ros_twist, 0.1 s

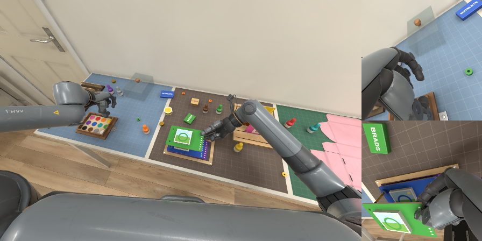R 419 -74 100, -38 92 -12, 7 -10 -99, 0, tips 17 43 123, 24 56 124, 6 55 124, -13 42 57. L 497 363 133, -6 0 -100, -100 -5 6, 15, tips 17 -24 108, 26 -68 109, 6 -44 75, -13 -40 66. Base. Head 4 56. Camera 121 5 641, 56 4 -83, 7 -100 0

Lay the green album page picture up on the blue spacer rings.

right_twist: {linear: {x: 0.002, y: -0.010, z: -0.040}, angular: {x: 0.00, y: 0.00, z: 0.00}}
right_gripper: {position: 0.000}
right_thumb: {thumb_x: 0.000, thumb_y: 0.000, thumb_z: 0.000}
right_index: {index_x: 0.000, index_y: 0.000, index_z: 0.000}
right_middle: {middle_x: 0.000, middle_y: 0.000, middle_z: 0.000}
right_ring: {ring_x: 0.000, ring_y: 0.000, ring_z: 0.000}
left_twist: {linear: {x: 0.000, y: 0.000, z: 0.000}, angular: {x: 0.00, y: 0.00, z: 0.00}}
left_gripper: {position: 0.015}
left_thumb: {thumb_x: 0.000, thumb_y: 0.000, thumb_z: 0.000}
left_index: {index_x: 0.000, index_y: 0.000, index_z: 0.000}
left_middle: {middle_x: 0.000, middle_y: 0.000, middle_z: 0.000}
left_ring: {ring_x: 0.000, ring_y: 0.000, ring_z: 0.000}
cmd_vel: {linear: {x: 0.000, y: 0.000}, angular: {z: 0.00}}
head: {pan: 0.00, tilt: 0.00}
